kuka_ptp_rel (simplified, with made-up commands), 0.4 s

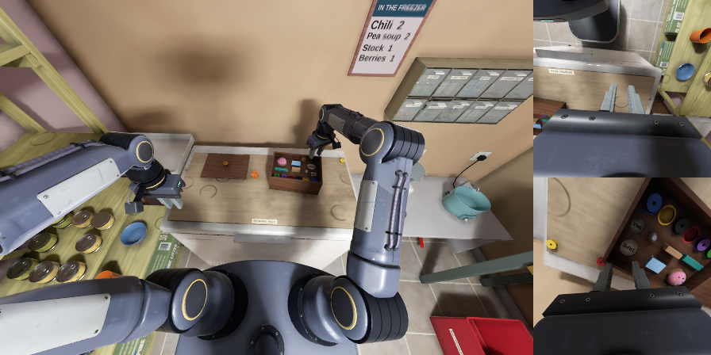R joints -4 55 -4 57 -16 65 -22, 640 -203 136, 6 3 -100, -49 87 0, 35. L joints -1 -10 -3 121 -22 70 5, 293 289 262, 0 0 -100, 1 100 0, 20. Torso joints 581. Base. Head 2 53. Camera 47 3 737, 60 2 -80, 4 -100 0

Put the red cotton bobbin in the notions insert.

R: PTP_REL {A1 1.72, A2 4.81, A3 -1.85, A4 -10.65, A5 2.60, A6 2.26, A7 8.23}
